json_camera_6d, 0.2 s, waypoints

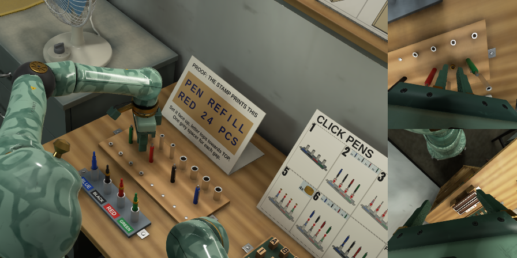R -16 323 1000, -10 73 68, -21 -68 70, 110. L -141 39 1585, -11 72 68, -20 -69 70, 22. Base. Camera 1159, 10 -73 -68
{"right": {"position": [-0.016, 0.323, 1.000], "rotation": [-0.973, 0.067, -0.219, -0.205, -0.683, 0.701], "gripper": 0.110}, "left": {"position": [-0.141, 0.039, 1.585], "rotation": [-0.973, 0.057, -0.225, -0.202, -0.687, 0.699], "gripper": 0.022}, "base": [0.000, 0.000, 0.000]}

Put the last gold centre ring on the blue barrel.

{"right": {"position": [-0.016, 0.323, 1.000], "rotation": [-0.973, 0.067, -0.219, -0.205, -0.683, 0.701], "gripper": 0.110}, "left": {"position": [-0.142, 0.044, 1.593], "rotation": [-0.970, 0.069, -0.232, -0.215, -0.684, 0.698], "gripper": 0.022}, "base": [0.000, 0.000, 0.000]}
